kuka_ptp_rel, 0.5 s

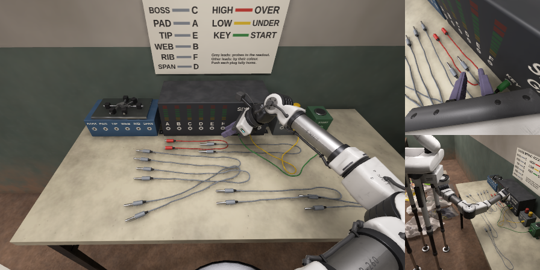R joints 52 86 -88 98 -68 60 -43, 785 121 877, 9 65 -75, 99 -13 1, 25. Torso joints 575. Base. Head 20 44. Camera 248 28 1371, 68 24 -69, 34 -94 0

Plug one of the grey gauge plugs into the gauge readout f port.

PTP_REL {A1 -5.45, A2 -2.80, A3 1.29, A4 -8.18, A5 4.59, A6 9.39, A7 -16.13}
